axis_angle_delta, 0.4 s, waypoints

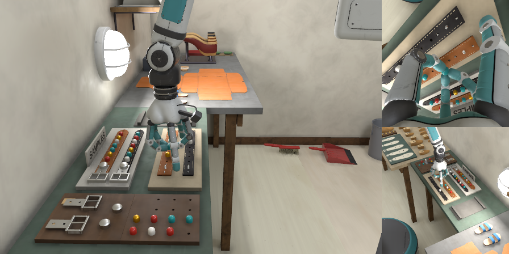R 530 139 39, -2 -1 -100, 92 39 -2, 9, tips 0 -13 132, 89 -29 145, 7 10 132, -8 10 132, -90 -29 144. Base. Camera 134 798 437, 41 -82 -40, -90 -44 -1

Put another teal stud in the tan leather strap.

position: 2.4 -3.9 -1.6; rotation: -0.40 0.60 0.69 2.7; gripper: 0.0; thumb: 0.0 0.5 -0.4; index: 0.1 0.0 -0.1; middle: -0.3 -0.4 -0.3; ring: 0.3 -0.3 -0.3; little: 0.0 0.0 0.0
base: 0.0 -0.1 0.0
